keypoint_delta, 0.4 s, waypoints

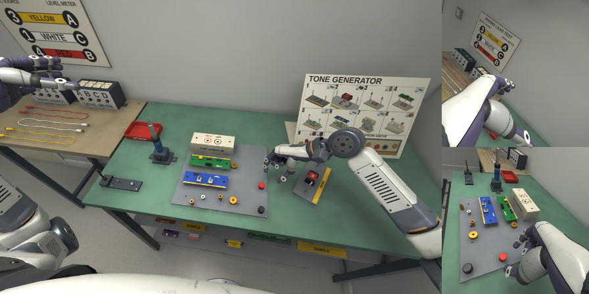R 168 509 317, -30 92 -27, -67 0 74, 22, tips 15 21 124, 15 73 125, 6 43 74, -10 40 66, -21 39 60. L -335 199 373, 67 33 67, 69 6 -72, 96, tips 15 12 123, 21 -106 124, 4 -106 125, -13 -107 122, -28 -104 102. Base. Camera 1446, 0 76 65, 100 0 0

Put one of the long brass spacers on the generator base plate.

R396546483419449471432449481t500500500i500500500m499500500r500500500l500500500 L500500500 B500500500
